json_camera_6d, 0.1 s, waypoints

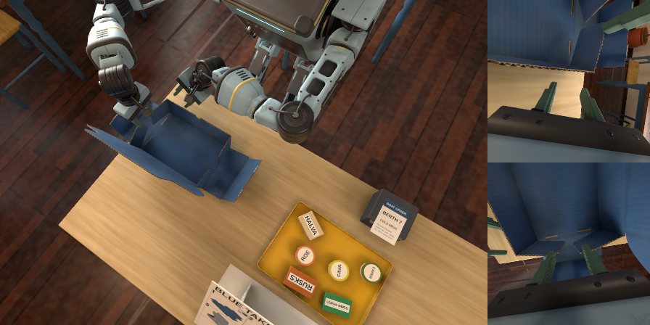R -335 -152 964, 3 34 94, -51 82 -28, 52. L -221 -230 1030, -58 26 77, -65 -71 -25, 45. Base. Camera 946, -2 -33 -94
{"right": {"position": [-0.335, -0.152, 0.964], "rotation": [0.860, 0.471, -0.197, -0.510, 0.815, -0.275], "gripper": 0.052}, "left": {"position": [-0.221, -0.230, 1.030], "rotation": [-0.486, 0.651, -0.583, -0.651, -0.715, -0.255], "gripper": 0.045}, "base": [0.000, 0.000, 0.000]}

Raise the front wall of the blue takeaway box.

{"right": {"position": [-0.335, -0.149, 0.972], "rotation": [0.859, 0.472, -0.200, -0.511, 0.815, -0.273], "gripper": 0.036}, "left": {"position": [-0.191, -0.218, 1.022], "rotation": [-0.494, 0.685, -0.535, -0.659, -0.697, -0.283], "gripper": 0.068}, "base": [0.000, 0.000, 0.000]}
